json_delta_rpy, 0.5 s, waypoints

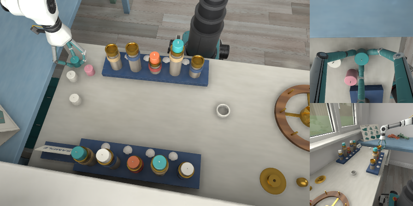R 361 -540 22, 0 0 -100, -85 53 -1, 32, tips 0 -21 199, 20 12 199, -20 12 199. Base. Camera 812 -128 779, -38 -8 -92, -14 99 -3

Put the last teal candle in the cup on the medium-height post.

{"arm": {"position": {"x": 0.0, "y": 2.7, "z": 36.0}, "rotation": {"roll": -0.1, "pitch": -0.1, "yaw": -2.8}, "grip": 0.08, "thumb": {"thumb_x": 0.0, "thumb_y": 22.0, "thumb_z": -8.0}, "index": {"index_x": -27.0, "index_y": -16.0, "index_z": -11.0}, "middle": {"middle_x": 28.0, "middle_y": -16.0, "middle_z": -12.0}}, "base": {"forward": 0.0, "left": -0.1, "turn_left": 0.0}}
